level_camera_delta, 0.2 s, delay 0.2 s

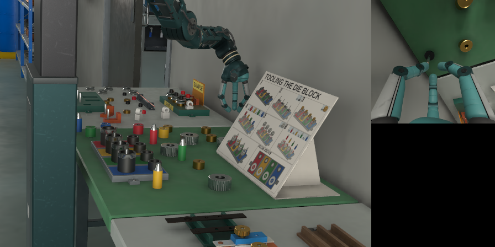R 191 406 2001, 6 100 2, -80 3 60, 22, tips 0 -19 153, 18 10 153, -16 9 153. Base. Camera 1296, 1 23 97, 100 -6 0

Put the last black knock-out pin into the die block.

R497498499500500499501t500500500i500499500m500500500 B518500500
